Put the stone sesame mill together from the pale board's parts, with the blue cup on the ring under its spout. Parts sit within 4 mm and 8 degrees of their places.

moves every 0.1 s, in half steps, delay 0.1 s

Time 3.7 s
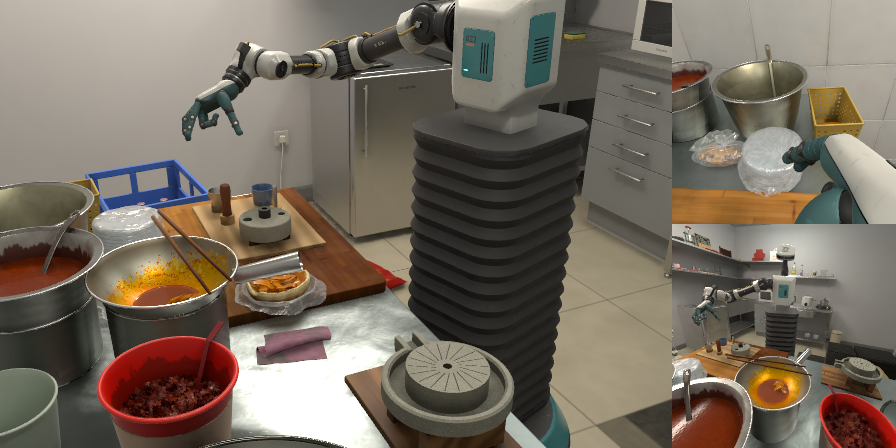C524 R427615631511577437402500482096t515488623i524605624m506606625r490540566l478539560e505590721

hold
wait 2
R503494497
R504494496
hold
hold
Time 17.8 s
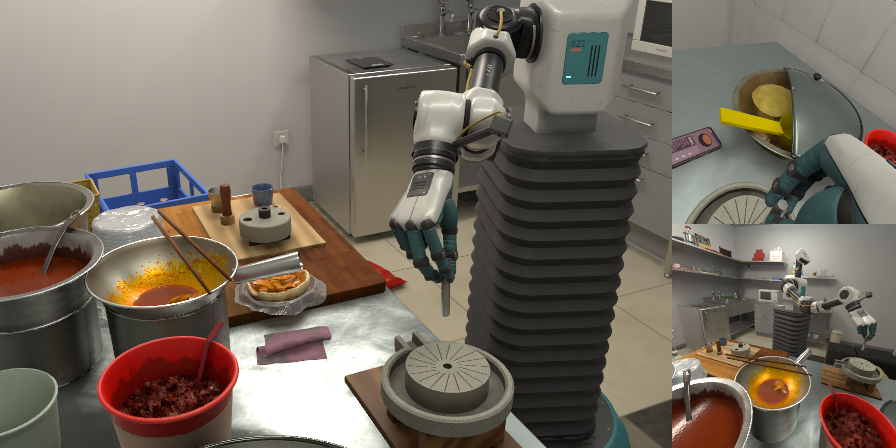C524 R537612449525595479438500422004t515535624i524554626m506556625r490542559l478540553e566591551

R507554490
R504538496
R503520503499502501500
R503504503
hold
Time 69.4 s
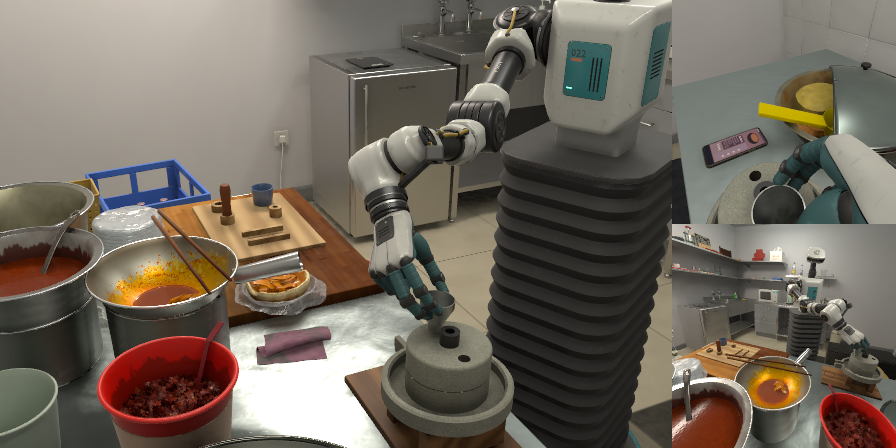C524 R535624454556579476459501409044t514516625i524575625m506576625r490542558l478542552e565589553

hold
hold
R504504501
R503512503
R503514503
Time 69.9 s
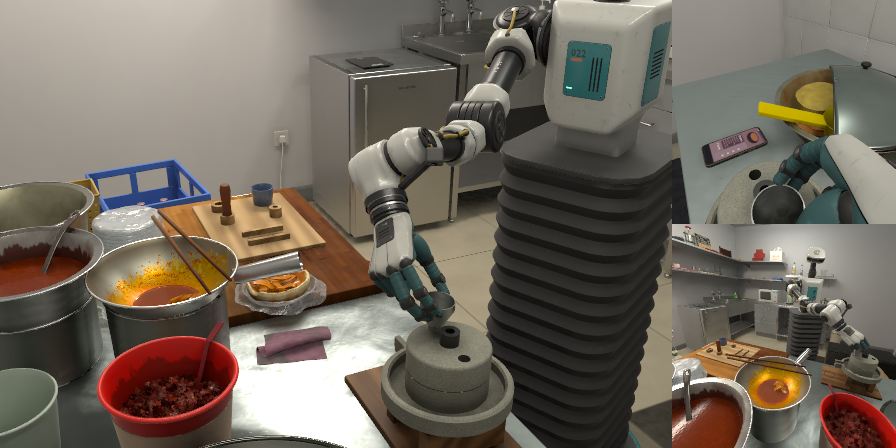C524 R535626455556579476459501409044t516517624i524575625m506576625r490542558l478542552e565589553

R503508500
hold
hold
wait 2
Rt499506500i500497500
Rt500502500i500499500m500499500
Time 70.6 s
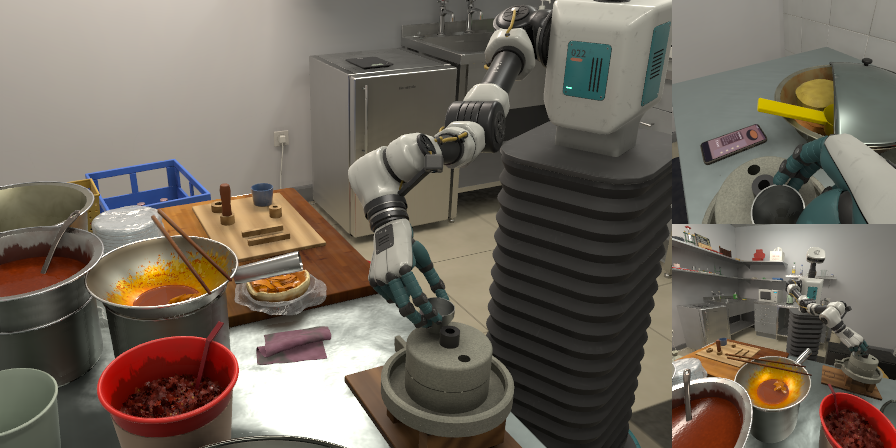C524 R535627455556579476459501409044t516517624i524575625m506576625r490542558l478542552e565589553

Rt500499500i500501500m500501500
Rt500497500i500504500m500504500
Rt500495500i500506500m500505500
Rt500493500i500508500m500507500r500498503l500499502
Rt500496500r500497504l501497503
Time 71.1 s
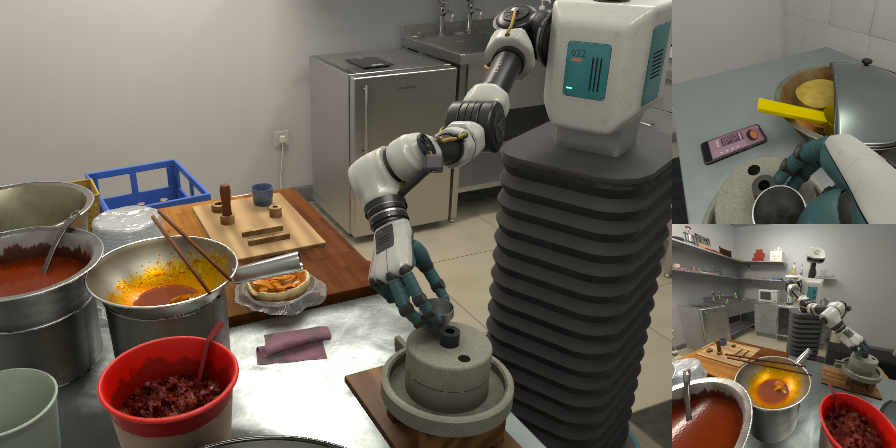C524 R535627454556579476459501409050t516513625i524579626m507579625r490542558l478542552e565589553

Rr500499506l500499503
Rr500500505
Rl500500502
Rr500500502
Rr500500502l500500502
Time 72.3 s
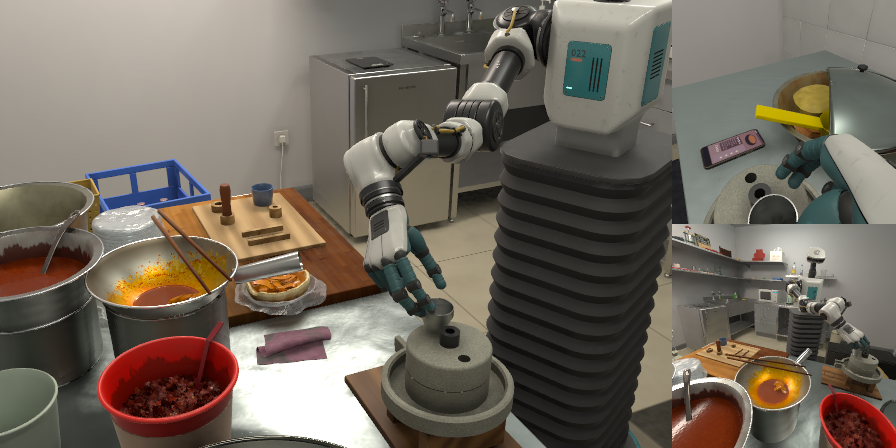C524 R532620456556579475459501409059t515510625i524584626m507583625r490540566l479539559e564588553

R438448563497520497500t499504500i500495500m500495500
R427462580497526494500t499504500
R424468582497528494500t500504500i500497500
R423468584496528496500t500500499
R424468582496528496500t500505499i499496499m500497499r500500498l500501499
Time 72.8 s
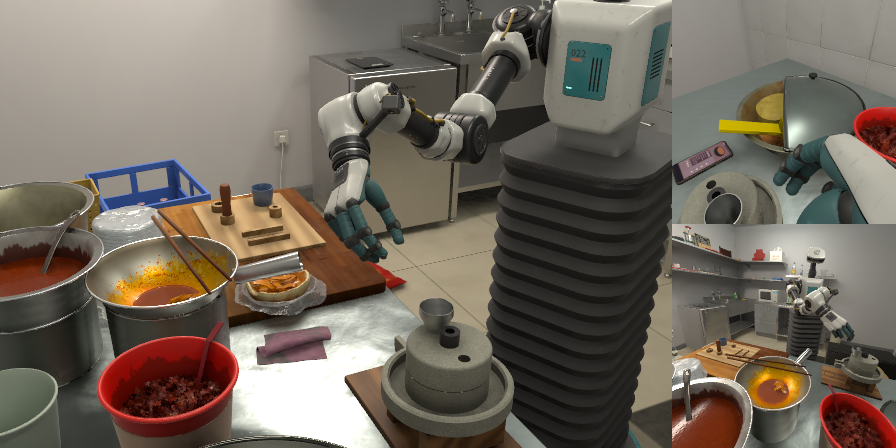C524 R516608471553577464443500418045t515516625i524576626m506576625r490540566l479539560e558598562

R425470581496528496500t500500499i500499500m499500500r500500499l500501500
R427472583497528497500t500504500i500498500m500498500l500500499
R428476587499530499500t500500501i500502501m500501501r500500501l500500501
R430480591500530497500i500501500
R434484593500530497500t500499500
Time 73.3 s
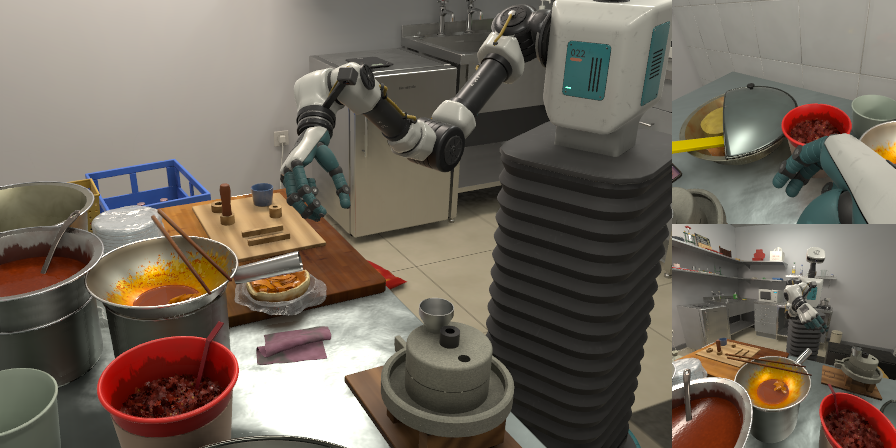C524 R495602492544574449424500435040t515519624i524574626m506574625r490540566l478539559e549605575

R437488595501530499500
R441492597503530500500
R444496600503532500500
R446500600504532501500
R451504601504532501500
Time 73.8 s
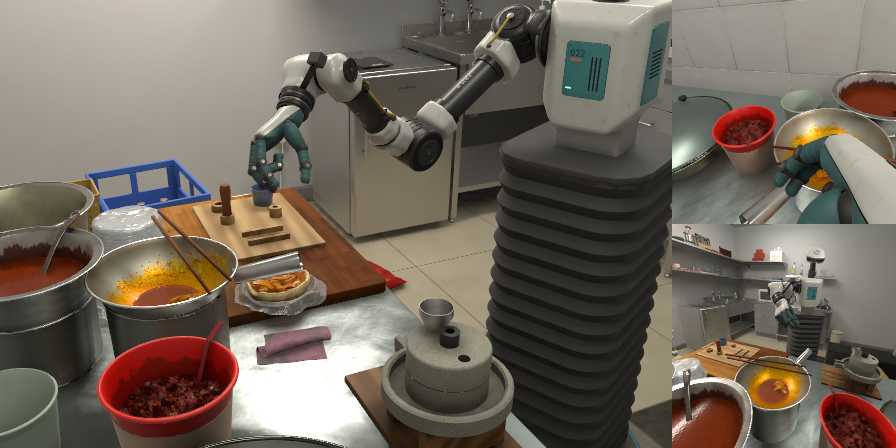C524 R478600516530574440409502458042t515518624i524575625m506575626r490540566l478539560e541610594

R453506601506530503500
R453508601507530502500
R452508603507532502500
R453510604507532502500
R456512604507532502500
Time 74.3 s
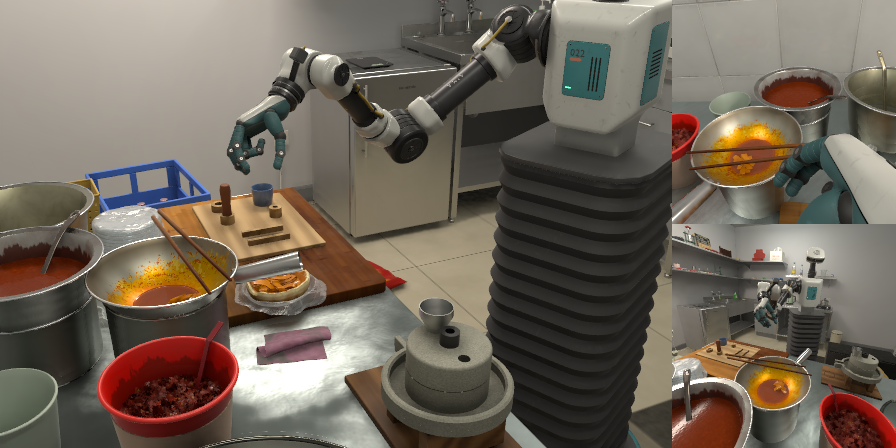C524 R463603544510578438401502487042t515518624i524575625m506575626r490540566l478539560e536611620

R459514604508532500500
R463518603508530500500
R466520603510530499500
R469526606511530497500
R470528604511530497500
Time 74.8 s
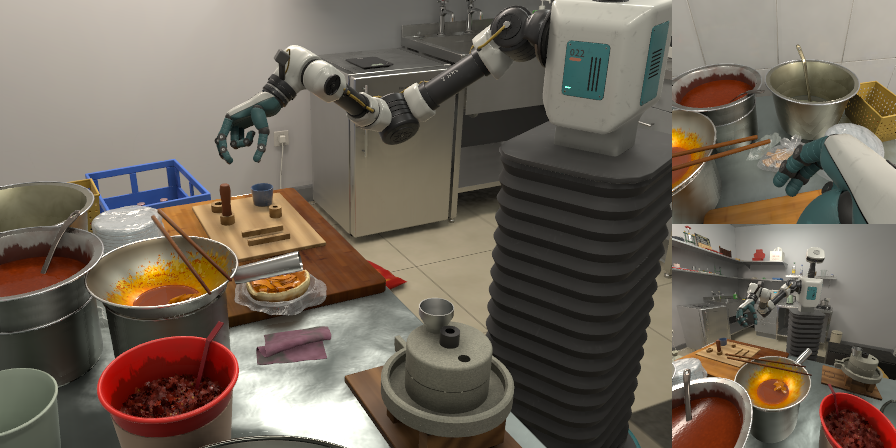C524 R452607568495582443401502511042t515518624i524575625m506575626r490540566l478539560e535607638

R476534604514528497500
R480536603514528497500
R485540602514528495500
R485542602514528495500
R486544603516528493500
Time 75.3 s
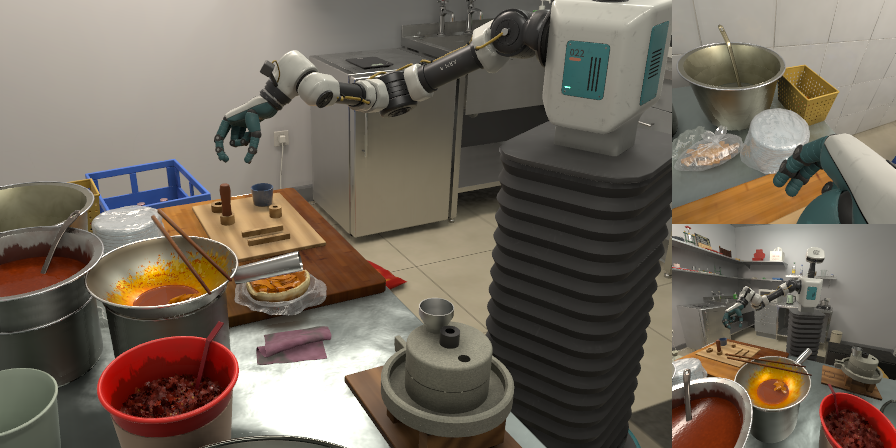C524 R445617595485588455407502536042t515518624i524575625m506575626r490540566l478539560e536597659

R487544602516528493500
R486542600516526493500
R486544600516526493500
R488540590514524495500
R492532572511520494500
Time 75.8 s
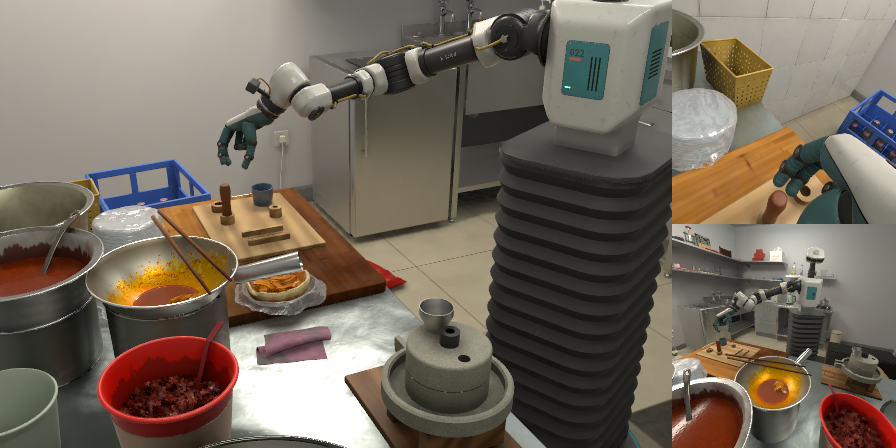C524 R441629622481594470418502557042t515518624i524575625m506575626r490540566l478539560e538588669

R497518548509514497500
hold
hold
hold
hold
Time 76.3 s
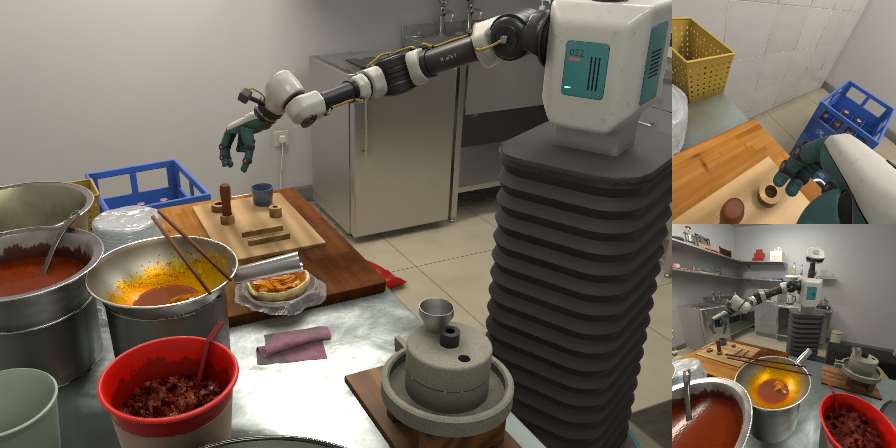C524 R439634633481596478424500565042t515518624i524575625m506575626r490540566l478539560e538589669

hold
hold
R492514491t500503500i500498500m500498499r500500499
R483530480t500507500i500496500m500496499r500500497l501500498
R479542470t500502500i500499500m500498500r500500499l501500500
R481536471500500500500r500500501
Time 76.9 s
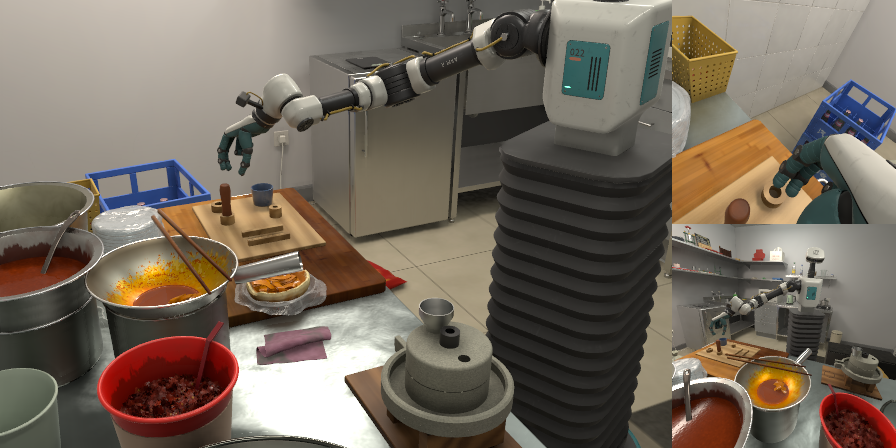C524 R437638630481596478424500565035t515522624i524573625m506572625r490540565l479539559e539601659

R486532477i500501500m500501500
R492524486m500501500
R496520490
R496518490
R497510494
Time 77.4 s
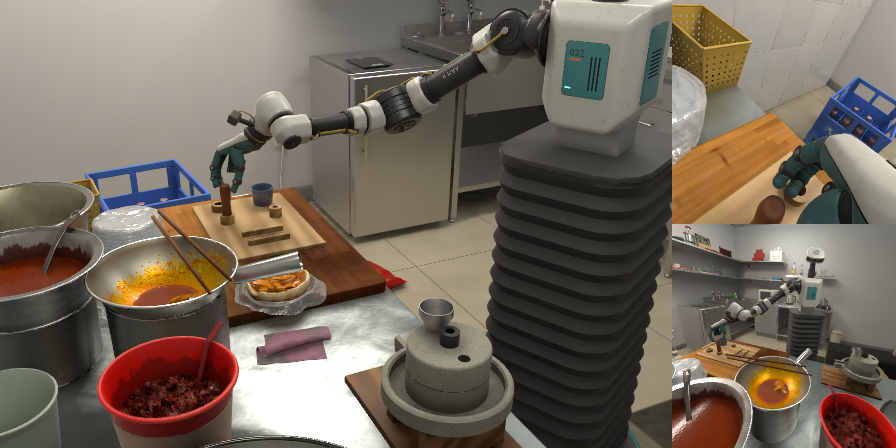C524 R433646626481596478424500565038t515521624i524574625m506573625r490540566l479539560e538607649

hold
hold
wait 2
Rt500504500i500495500m500495500
hold
Rt500504500i500495500m500495500
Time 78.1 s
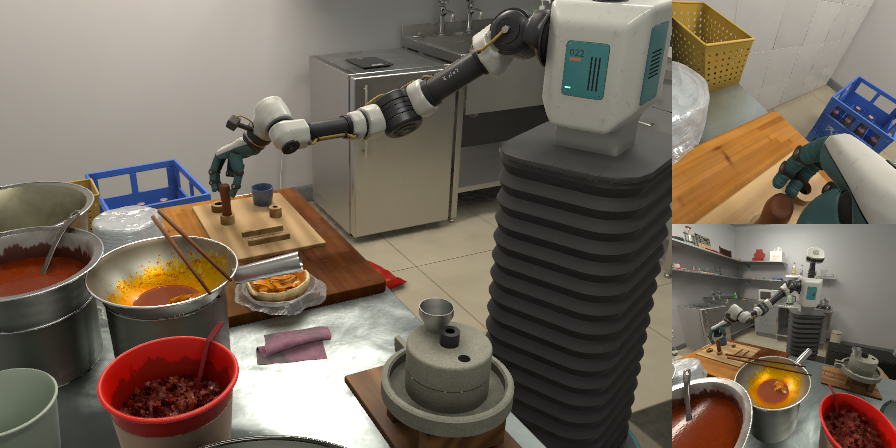C524 R433648625481596478424500565036t515521624i524573625m506572625r490540566l479539560e538608647

Rt500504500i500495500m500495500
Ri500495500m500495500
Rt500503500i500495500m500495500
Rt500504500i500495500m500495500
Rt500499500i500494500m500495500
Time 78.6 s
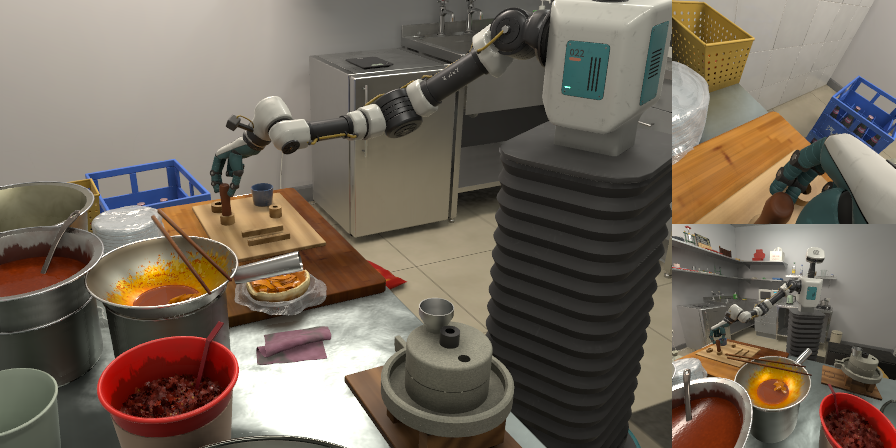C524 R433648625481596478424500565023t515526624i524565626m506564625r490540566l479539560e538608647

Rt500502499i500498499m500499499
Rt501508498i499498498m500498498r500500498l500500498
Rt501510498i499499499m500499499r500500497
Rl500500497
Ri499496499m500497499r500500497
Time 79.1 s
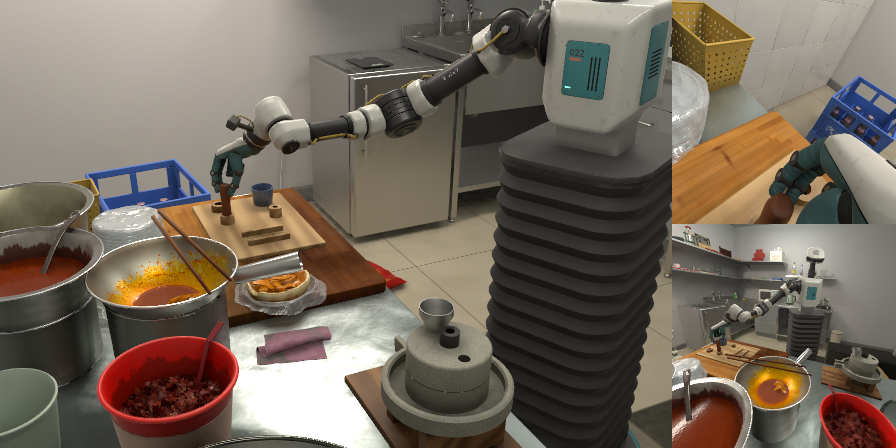C524 R433648625481596478424500565021t515527624i524563625m506563625r490540565l479539558e538608647

Rt500506499r500500497l501500498
Rl501501498
Rr500500497l501501498
R504482499
R504456499r500501498l500500498
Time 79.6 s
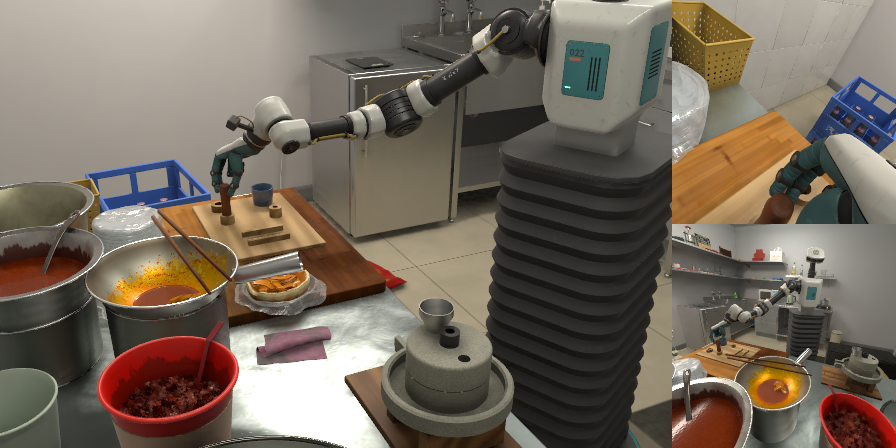C524 R433648625481596478424500565021t515527624i523563625m506563625r490540561l479540555e538608647

R503432500
R504422499
R507416493500498500500t501507498r500501499l500501499
R511408489500496500500
R517398483500494500500
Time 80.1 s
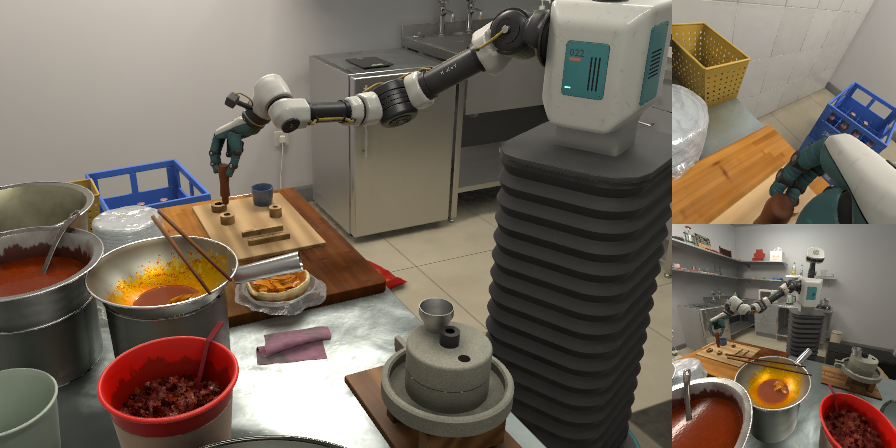C524 R433633625481596478424500565021t515527624i523563625m506563625r490541559l479540553e536602651

R519390479500492500500t501507499r499501499
R522388476500490500500
R523388475500490500500
R523388475500490500500
R522388476499492499500
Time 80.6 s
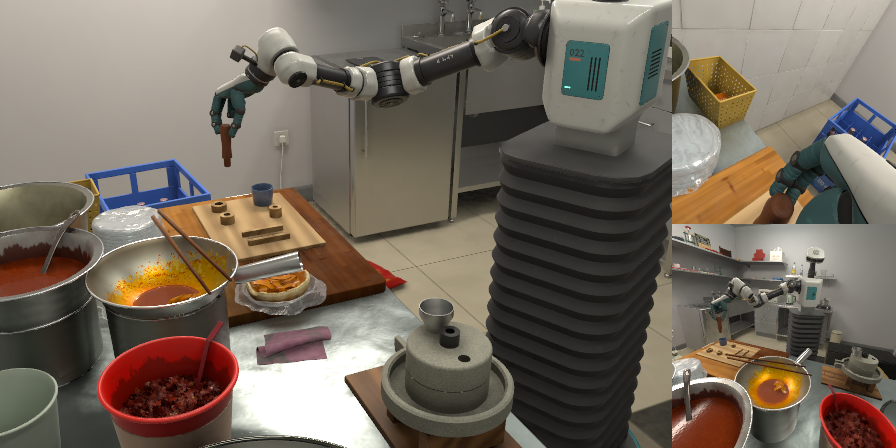C524 R437607620482596477420499560021t515527624i523563625m506563625r490542557l478541553e531591656

R520402478500492497500
R517420480500494500500
R511448486500496500500
R506472494
hold
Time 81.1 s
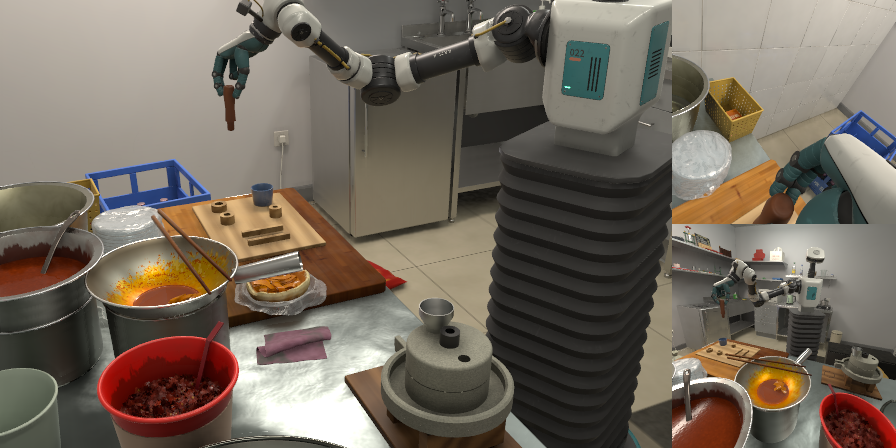C524 R441585615484596475416500555021t515527624i523563625m506563625r490542557l478541553e526588646

hold
hold
hold
B500500504
B499501512
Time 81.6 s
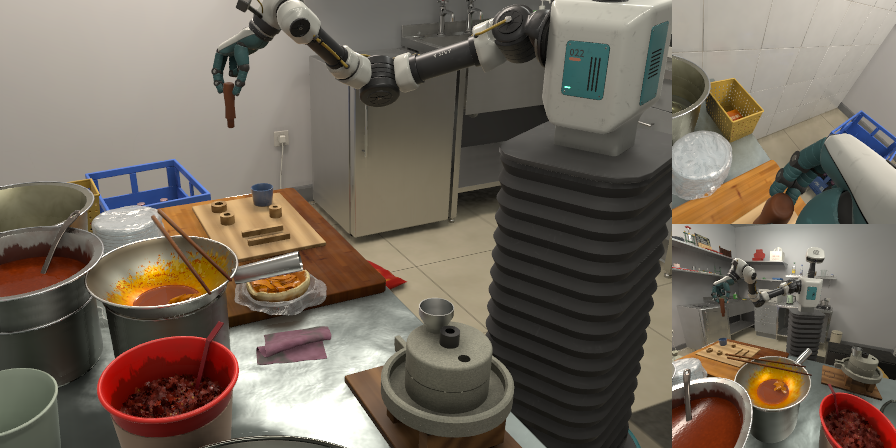C524 R441584615484596475416500555021t515527624i523563625m506563625r490542557l478541553e526588646

B499501522
B499502531
B498502540
B498503548
B497503555
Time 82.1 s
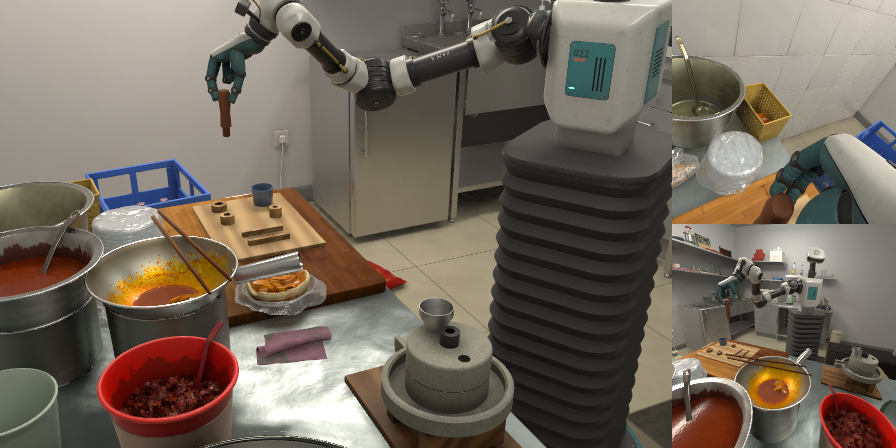C524 R441584595487596474411500546021t515527624i523563625m506563625r490542557l478541553e523588636

B497503563
B496503569
B497504575
B496504579
B496504582
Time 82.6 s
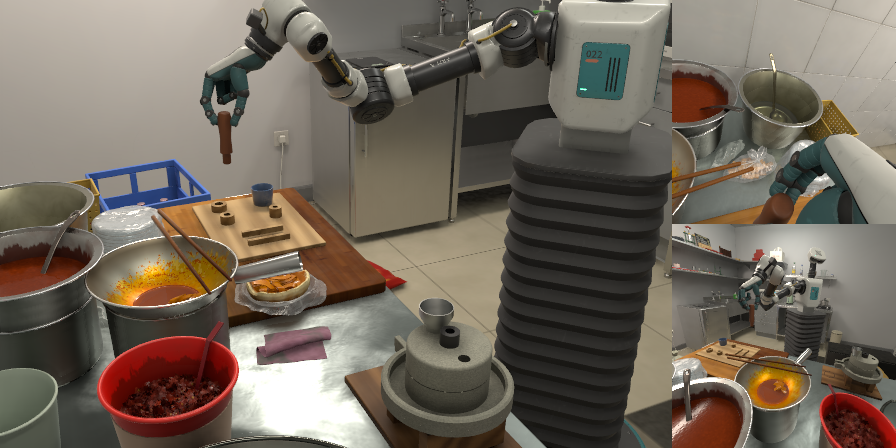C524 R449584549493596471403500523020t515527624i523563625m506563625r490542557l478541553e519588609

B496504584
R503496503 B496504586
B496504587
Ri500497499 B496505587
B496505584
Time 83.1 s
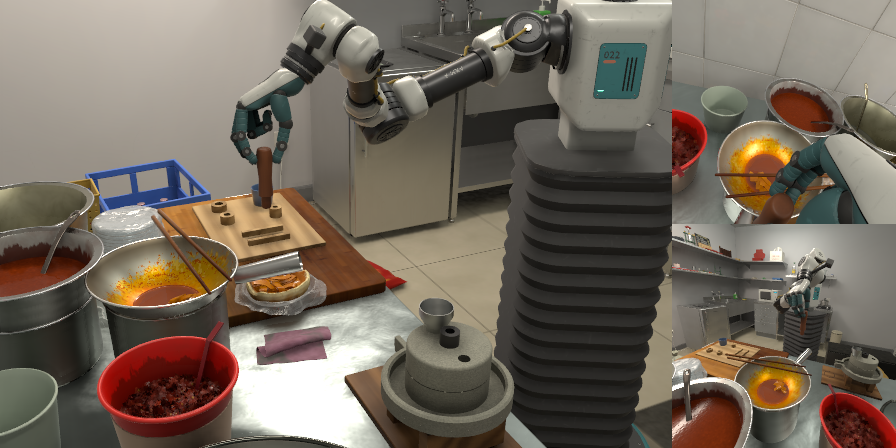C524 R478585490503596471400500490020t515527624i524563625m506563625r490542557l478541553e524588567

B496504582
B496504579
B496504575
B497504568
B497503562
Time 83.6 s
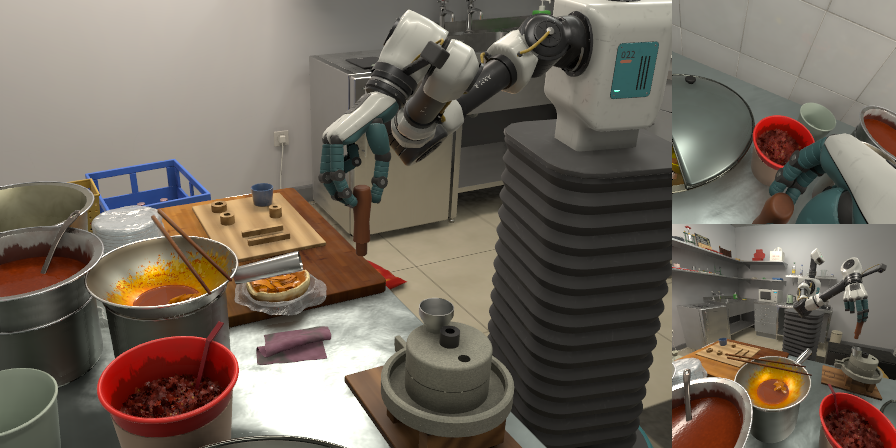C524 R515585451511596473407500463020t515527624i524563625m506563625r490542557l478541553e539588538

B497502555
B497502548
B498502539
B499502531
B499501521
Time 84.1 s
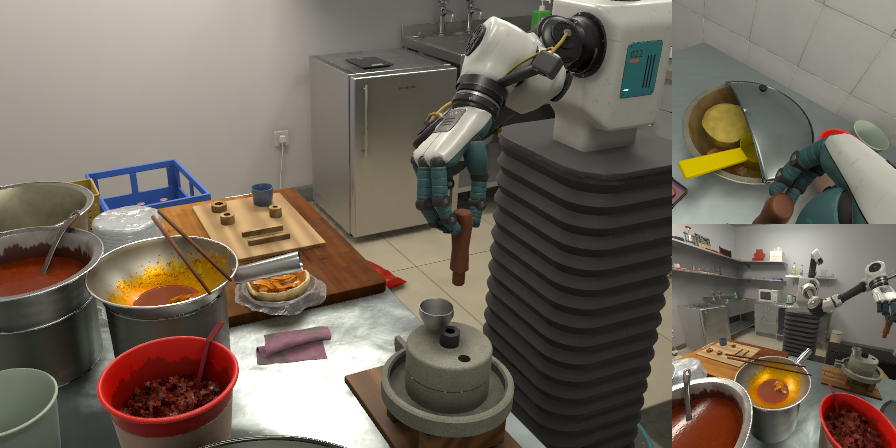C524 R540585434515596475414500450020t515527624i524563625m506563625r490542557l478541553e549588525

B500501512
hold
hold
hold
R498520510500512500500
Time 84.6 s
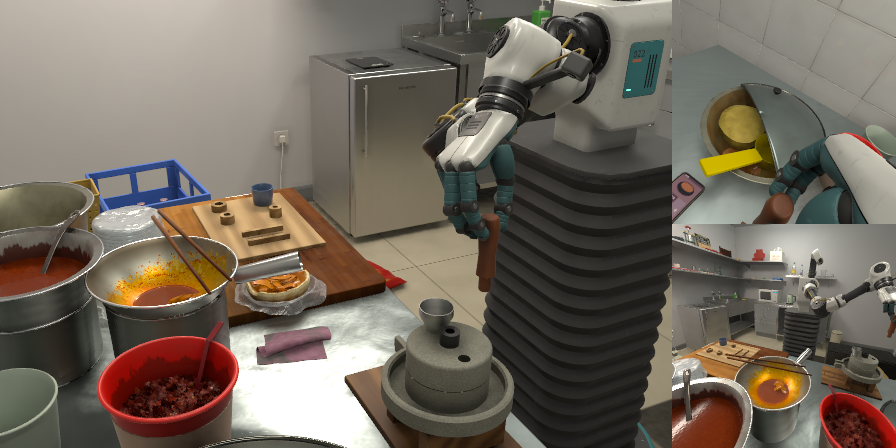C524 R545585431516596475415500447020t515527624i524563625m506563625r490542557l478541553e552588521

R496544516500524500500
R493568518503532500500
R491574520503536500500
R493578521503538500500
R493572521503534500500
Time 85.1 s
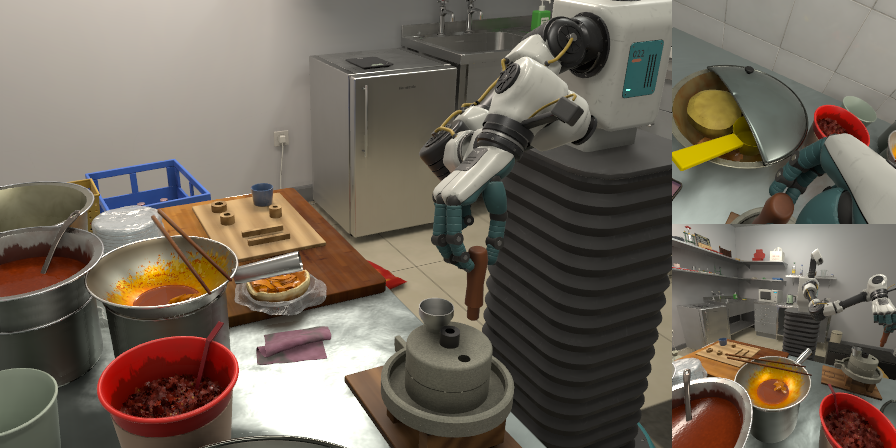C524 R543599435510596473405501468020t515527624i524563625m506563625r490542557l478541553e552593525

R496564516501524499500
R497550508501514499500
R500528506
hold
hold
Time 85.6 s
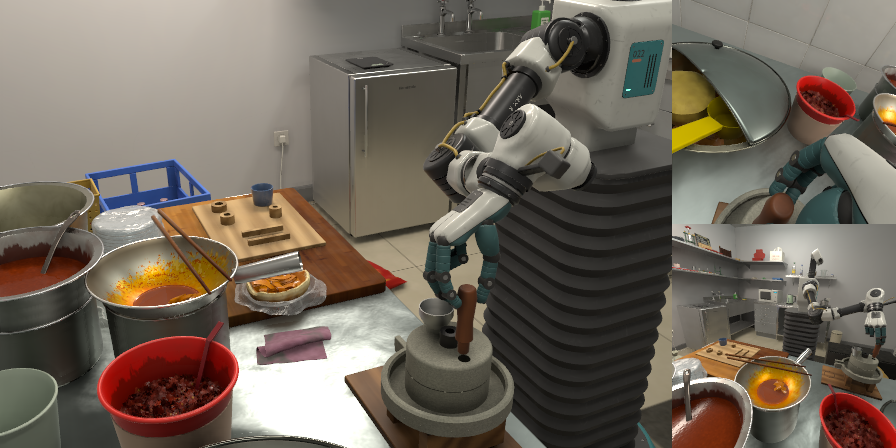C524 R542612437506596473401502483020t515527624i524563625m506563625r490542557l478541553e554600528

R501494501
hold
R503498500
R506504500
R506508500499500501500
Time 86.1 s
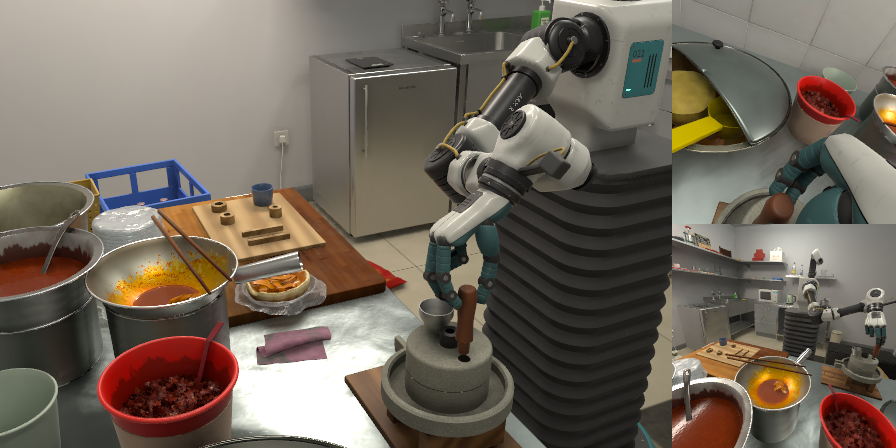C524 R542613437507596474401502483020t515527624i524563625m506563625r490542557l478541553e555600528

R504510501
R501508501
R500508503
R500506503
hold
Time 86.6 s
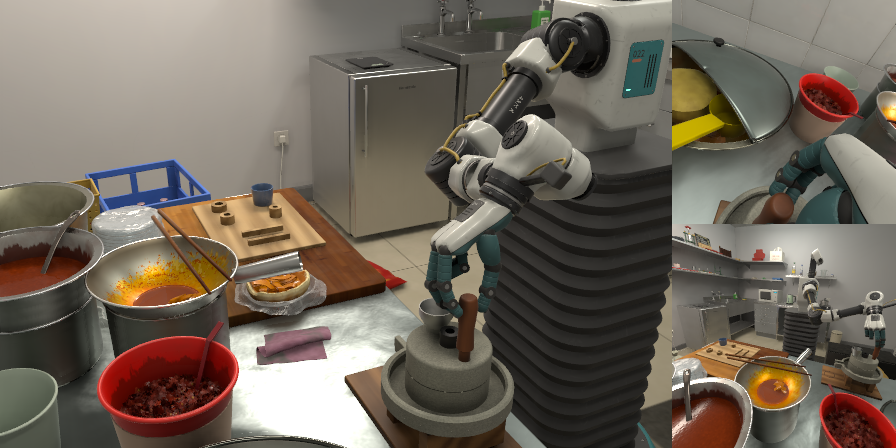C524 R542616437506596473401501483020t515527624i524563625m506563625r490542557l478541553e555602528

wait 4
R504496501
hold
hold
hold
R501506501
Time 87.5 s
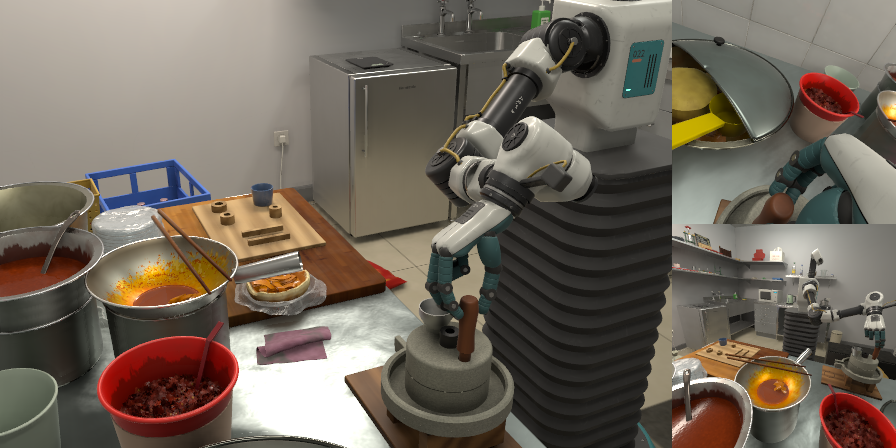C524 R543616437506596473401501483020t515527624i524563625m506563625r490542557l478541553e555602528

R501516501
R503518503
R503510503t500506499i500498500m500498500
R503504503t500502500i500499500m500499500
Rt500499500i500501500m500501500
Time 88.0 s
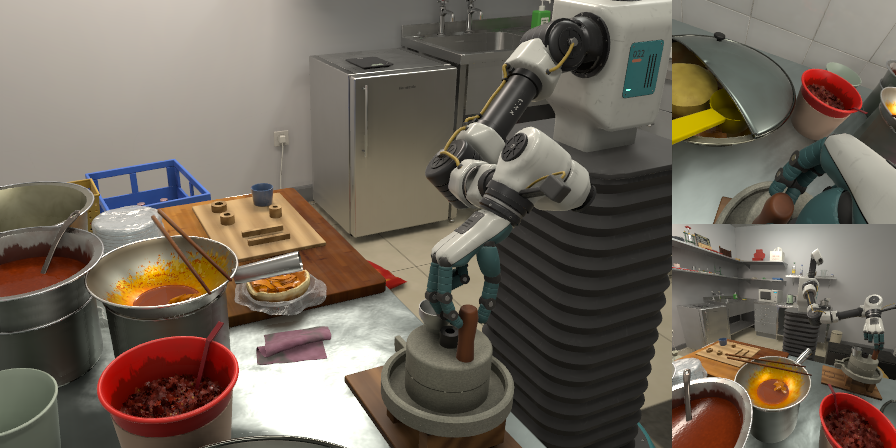C524 R543620437506596473401501483021t515528624i524564625m506563625r490542557l478541553e556603529

Rt500496500i500503500m500503500
Rt500495500i500505500m500505500
Rt500494500i500507500m500509500r500498503l500498502
Rt500497500m500506500r501497504l500499504
Rr500499506
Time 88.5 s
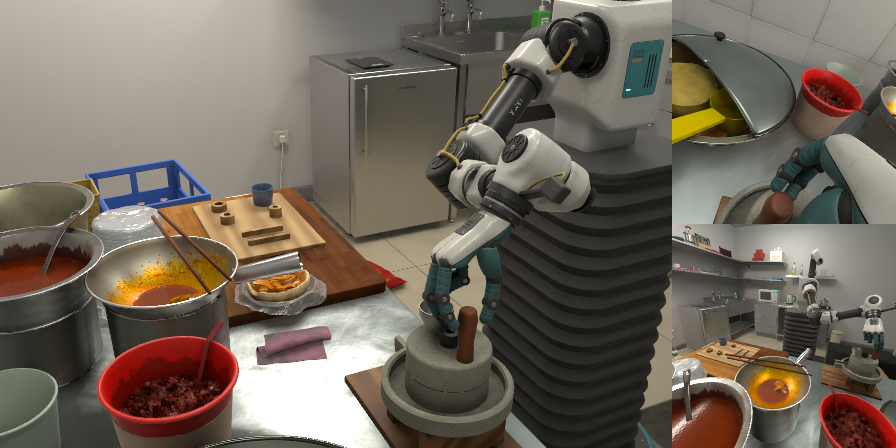C524 R543620437506596473401501483033t515522625i524570625m507570625r490541559l478540554e556603530

Rm500501500l500500503
Rr500501503
Rr500500502l500500502
Rr500500502
Rl501500501
R501496501
Rl501499501
hold
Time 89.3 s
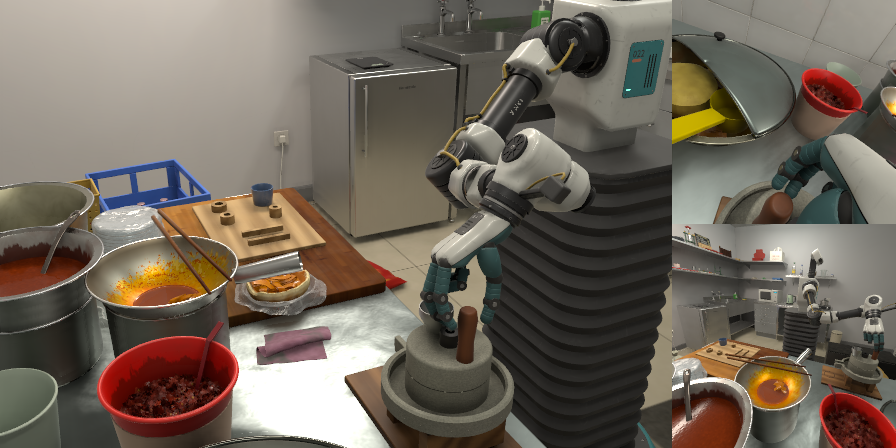C524 R543620437506596473401501483036t515521625i524572625m507572626r490540566l479540559e556603529

R501482507
R498460516
R504440524499502501500t500489500i499512500m500511500
R515434527494504500500t500481500i499520500m500519500
R538452522487506498500
R563482514477510497500
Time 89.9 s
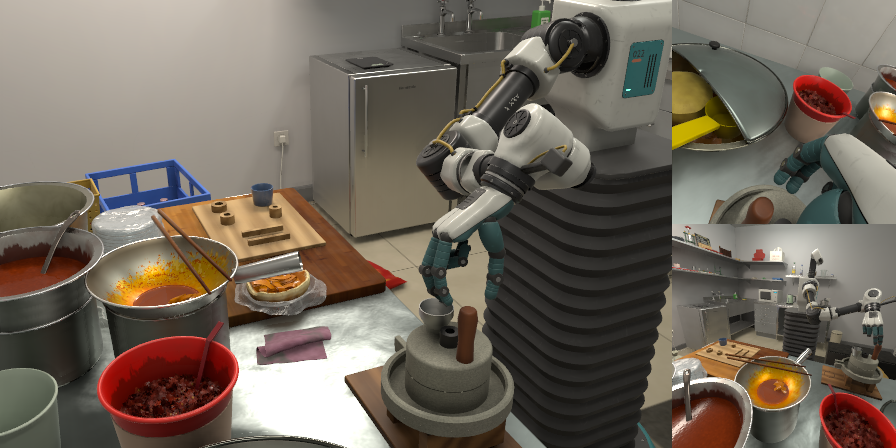C524 R543611440505596471401501484055t515512625i524582626m507582626r490540566l479539559e551599530

R579510515472514497500i500502500
R577520525467516498500
R565522543469516500500
R552522561469516500500
R537518567473514501500
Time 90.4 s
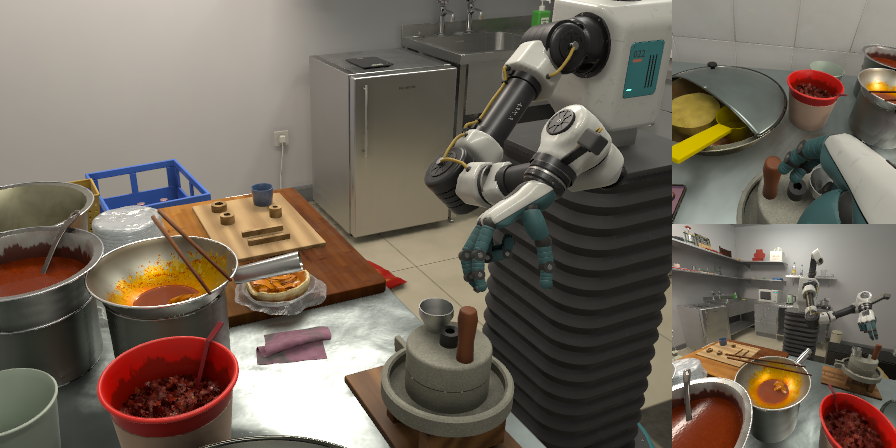C524 R560611445502586449400500496074t515502625i523591626m507591626r490540566l479539559e556610536

R528514560479510501500
R518508538486506500500
hold
hold
R504498499
